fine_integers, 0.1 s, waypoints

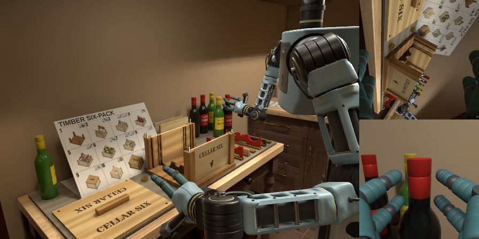R 334 -643 208, 76 -63 19, -64 -77 0, 38, tips 18 -27 131, 19 27 131, -19 27 131, -19 -27 131. L 391 331 172, 61 -73 -32, 49 3 87, 112, tips 19 66 131, 19 -66 131, -19 -66 131, -19 66 131. Base. Camera 222 889 533, 25 -93 -27, -97 -25 -3
33387,-64332,20764,16185,-5806,19646,3811,1849,-2712,13060,1857,2719,13129,-1857,2695,13120,-1857,-2689,13090,39070,33119,17170,16185,9918,1995,11170,1857,6610,13105,1857,-6607,13105,-1857,-6607,13105,-1857,6613,13102,0,0,0

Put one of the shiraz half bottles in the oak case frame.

33396,-64381,20787,16269,-5890,19609,2485,1849,-1912,13060,1857,1819,13129,-1857,1795,13119,-1857,-1789,13090,39089,33112,17166,16151,9801,1982,11170,1857,6610,13104,1857,-6607,13105,-1857,-6607,13104,-1857,6614,13101,-2,-66,-1
